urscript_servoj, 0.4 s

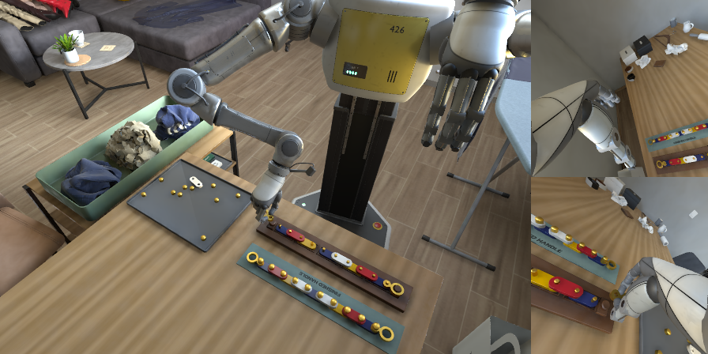R joints 52 52 -102 130 9 -91 126, 470 -184 64, 0 0 -100, 94 -34 0, 0, tips 18 41 122, 19 66 123, 7 48 68, -11 46 60. L joints 100 63 -58 123 83 -96 81, 581 129 582, 0 0 -100, -100 0 0, 104, tips 9 10 133, 25 -112 135, 6 -113 135, -11 -113 131. Torso joints 775. Base. Camera 1056 45 863, -66 -27 -71, -37 93 -1
servoj([0.9003, 0.9082, -1.7818, 2.2683, 0.1600, -1.5806, 2.2028]) # right
rq_move(255) # right
set_thumb([0.018, 0.041, 0.122]) # right
set_index([0.019, 0.066, 0.123]) # right
set_middle([0.007, 0.048, 0.068]) # right
set_ring([-0.011, 0.046, 0.060]) # right
servoj([1.7424, 1.0939, -1.0141, 2.1444, 1.4535, -1.6827, 1.4221]) # left
rq_move(0) # left
set_thumb([0.009, 0.010, 0.133]) # left
set_index([0.025, -0.112, 0.135]) # left
set_middle([0.006, -0.113, 0.135]) # left
set_ring([-0.011, -0.113, 0.131]) # left
set_torso([0.775])
set_base([0.000, 0.000, 0.0000])

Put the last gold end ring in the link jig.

servoj([0.9149, 0.8455, -1.8086, 2.2461, 0.1353, -1.5616, 2.1709]) # right
set_thumb([0.019, 0.054, 0.116]) # right
set_index([0.021, 0.052, 0.117]) # right
set_middle([0.007, 0.049, 0.068]) # right
set_ring([-0.011, 0.046, 0.061]) # right
set_base([0.000, 0.000, -0.0002])
